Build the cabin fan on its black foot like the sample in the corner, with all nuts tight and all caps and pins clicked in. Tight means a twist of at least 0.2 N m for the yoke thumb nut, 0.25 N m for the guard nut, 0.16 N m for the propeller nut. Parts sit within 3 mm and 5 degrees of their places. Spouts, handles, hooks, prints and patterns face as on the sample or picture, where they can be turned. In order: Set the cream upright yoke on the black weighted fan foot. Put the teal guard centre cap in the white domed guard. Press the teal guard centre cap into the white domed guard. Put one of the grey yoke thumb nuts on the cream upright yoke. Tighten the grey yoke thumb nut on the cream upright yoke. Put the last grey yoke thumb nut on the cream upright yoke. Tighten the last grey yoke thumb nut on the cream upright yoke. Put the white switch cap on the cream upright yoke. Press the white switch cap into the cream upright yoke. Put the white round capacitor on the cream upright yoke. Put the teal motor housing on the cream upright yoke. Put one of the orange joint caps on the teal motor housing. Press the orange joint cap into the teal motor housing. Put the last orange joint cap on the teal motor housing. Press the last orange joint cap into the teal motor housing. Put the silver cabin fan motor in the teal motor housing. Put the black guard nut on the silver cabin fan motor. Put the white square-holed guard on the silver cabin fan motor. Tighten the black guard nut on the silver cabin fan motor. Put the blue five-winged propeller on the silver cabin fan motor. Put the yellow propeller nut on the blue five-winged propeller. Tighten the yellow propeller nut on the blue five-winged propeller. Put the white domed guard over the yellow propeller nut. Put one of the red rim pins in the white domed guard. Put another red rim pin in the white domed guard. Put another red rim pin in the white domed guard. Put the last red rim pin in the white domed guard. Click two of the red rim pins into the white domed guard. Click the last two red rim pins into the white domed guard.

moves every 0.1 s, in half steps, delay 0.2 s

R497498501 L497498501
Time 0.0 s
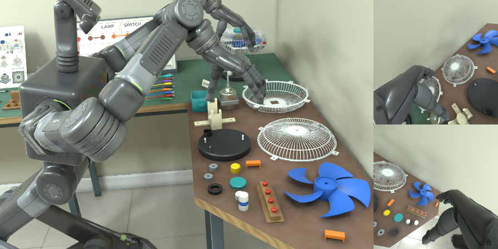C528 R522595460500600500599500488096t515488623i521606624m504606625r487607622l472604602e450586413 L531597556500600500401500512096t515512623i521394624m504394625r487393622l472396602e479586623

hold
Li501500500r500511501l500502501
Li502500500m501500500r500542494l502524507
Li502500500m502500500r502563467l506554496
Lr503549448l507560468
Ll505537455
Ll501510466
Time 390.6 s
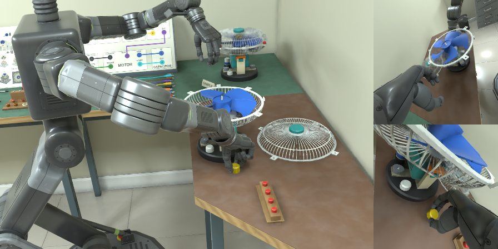C528 R525667493500600500567500574021t516528624i524564625m507564625r490540562l479540556e472578418 L511615585500600500441500580037t515479624i524428625m506427625r490460566l479461560e440595648

R509452440499522502500t500512497i499493498m500494498l500501498
R506430454499524502500m500494498r500501497l500501498
R503410475500518500500t501513497l500501498
R500396491t501514496m500493497
R499388502t501516496i498491498m500492497r499501499l500501499
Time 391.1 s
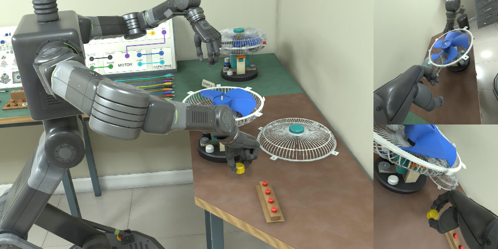C528 R527654480500600501578500563022t515527624i524564625m506564625r491541558l479541552e460575409 L511615585500600500441500580037t515479624i524428625m506427625r490460566l479461560e440595648

R498386510498498499500t501518495m499491497
R494392522500494500500i498491497r499501499
R490396540499492502500r500502499
R485406559499492502500
R483422578500492500500e539456534
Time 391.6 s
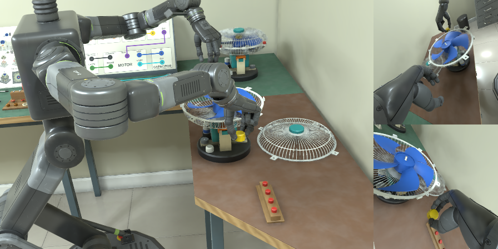C528 R527626482500600501578499563021t515527624i524564625m505564625r490542556l478542551e458570408 L511615585500600500441500580037t515479624i524428625m506427625r490460566l479461560e440595648

R480440593500492500500
R478456602500492500500
R475474608500492500500
R475490610500492500500e556462569
R478510602502488501500e552470569
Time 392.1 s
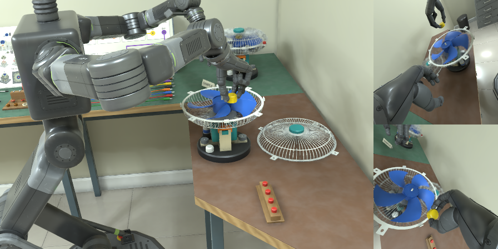C528 R523610505500600500573500569021t515527624i523564625m505564625r490543556l478542551e470560420 L511615585500600500441500580037t515479624i524428625m506427625r490460566l479461560e440595648

R481526586503480499500
R484536561503474499500
R491534529501474498500
R497522507501480498500
R498508499
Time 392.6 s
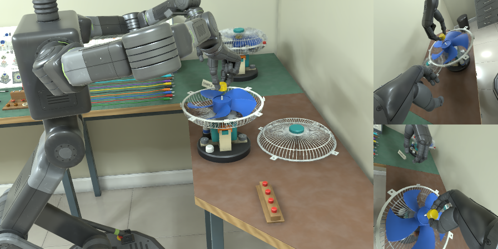C528 R519616527500600500561500580021t515527624i523564625m505564625r490543556l478542551e481557433 L511615585500600500441500580037t515479624i524428625m506427625r490460566l479461560e440595648

hold
R498498499
hold
hold
R499500497499500502500
R499504497501500503500
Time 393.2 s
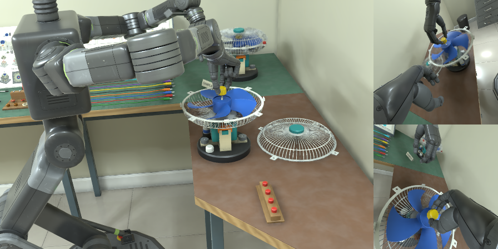C528 R519618527500600501555499583021t515527624i523564625m505564625r490543556l478542551e481559432 L511615585500600500441500580037t515479624i524428625m506427625r490460566l479461560e440595648

R499506497
R499508497
R498510499
R497510501
R497510501
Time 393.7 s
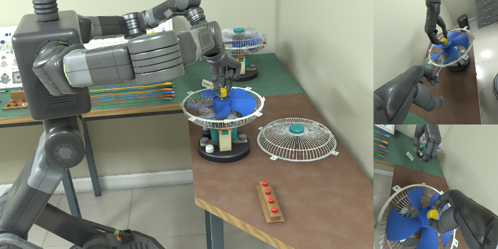C528 R520620526499600501555500583021t515527624i523564625m505564625r490543556l478542551e481560432 L511615585500600500441500580037t515479624i524428625m506427625r490460566l479461560e440595648

hold
hold
R498498499
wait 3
Rt500518495m501492497
hold
R498500499
hold
hold
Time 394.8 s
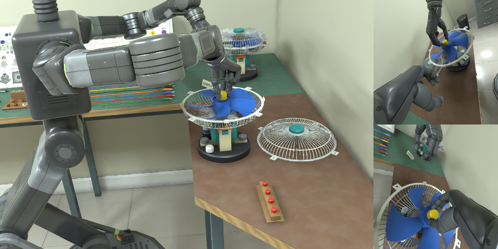C528 R520622527499600501556500583021t515527624i523564625m507564625r490543556l478542551e482561432 L511615585500600500441500580037t515479624i524428625m506427625r490460566l479461560e440595648

R496500498498528499500
R496500498498558499500
R497498501498574499500
R499500502498584499500
R500500500498596499500
R498498499498606499500
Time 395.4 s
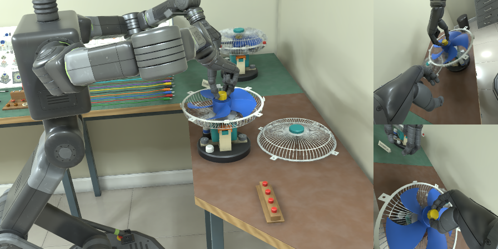C528 R519622526499600500588501547021t513528624i524564625m507564625r490543556l478542551e484557438 L511615585500600500441500580037t515479624i524428625m506427625r490460566l479461560e440595648

R498498499500612500500
R500500500500614500500t503517495
R498500499498614499500
R496500498498614499500e514486606
R496500498499616502500e499466604
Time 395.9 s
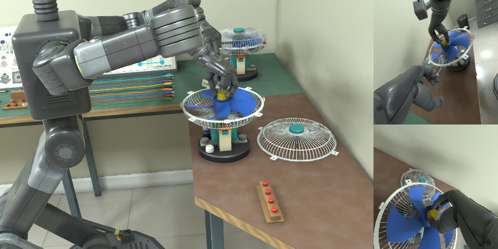C528 R520622527500600500588500452022t513527624i524564625m507564625r490543556l478542551e493554462 L511615585500600500441500580037t515479624i524428625m506427625r490460566l479461560e440595648

R498498499499614502500e491464593
R498498499498614499500t504518495e489474583
R499498497498614499500
R499498497500614500500e504520542
R499500497502614501500
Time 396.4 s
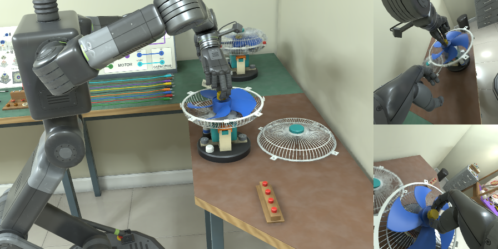C528 R520622527500600500503500400022t514527624i524564625m507564625r490543556l478542551e493548484 L511615585500600500441500580037t515479624i524428625m506427625r490460566l479461560e440595648

R498498499501614498500
R496498498500614500500
R497498496500612500500
R499500497500612500500
R499498497500612500500
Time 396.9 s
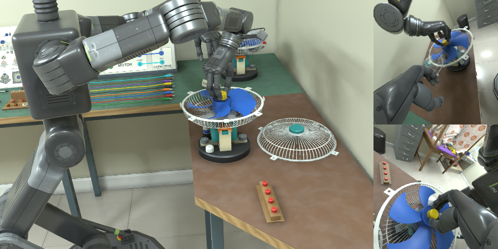C528 R520622527500600500416500446022t515527624i524564625m507564625r490543556l478542551e495556484 L511615585500600500441500580037t515479624i524428625m506427625r490460566l479461560e440595648

R499498497500614500500
R499498497500614500500
R498498499500580500500t504518495m499490496
R498498499500538500500
hold
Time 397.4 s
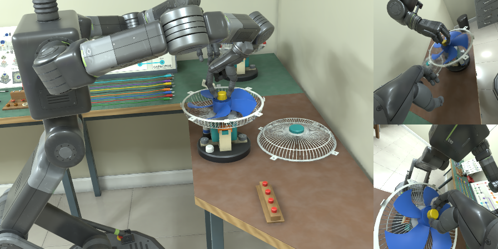C528 R520622526500600500407500536022t515528624i524564625m507564625r490543556l478542551e495557466 L511615585500600500441500580037t515479624i524428625m506427625r490460566l479461560e440595648

hold
hold
hold
Rt501512497i499494499m500494498
R496498498500492500500t500503500i500499500m500499500
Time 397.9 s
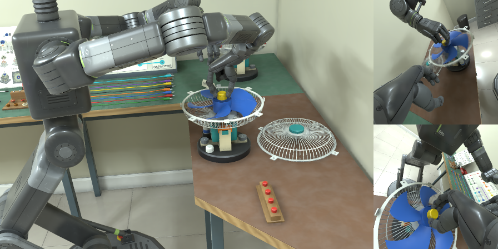C528 R520622527500600499408500540021t516528624i524564625m506564625r490543556l478542551e494557465 L511615585500600500441500580037t515479624i524428625m506427625r490460566l479461560e440595648

R496498498501454498500t500499500i500501500m500501500
R498500499501412498500t500499500m500501500
R498500499500392500500t500498500i500502500m500502500e505504587
R498498499499388502500t500498500i500502500m500502500
R498496499500386500500t500496500i500503500m500504500
